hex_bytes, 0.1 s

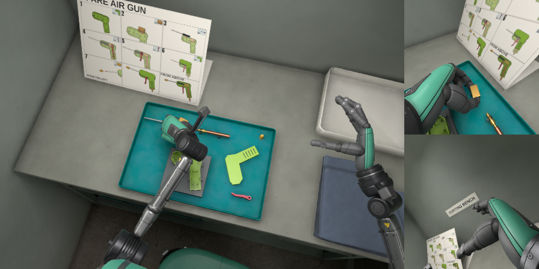R 296 727 319, -82 11 56, 49 -38 78, 96, tips 15 -12 123, 21 106 124, 4 106 125, -13 107 122, -28 104 102. L -68 1015 445, 23 86 45, 88 1 -47, 15, tips 15 -26 124, 15 -67 125, 6 -44 63, -10 -42 56, -22 -42 51. Camera 1087, 0 93 37, 100 0 0

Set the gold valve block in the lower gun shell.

80080080080080080000080080080080080080080080080080080080080080080073B8B878E8587EA754FFB800800800800800800800800800800800800800800800
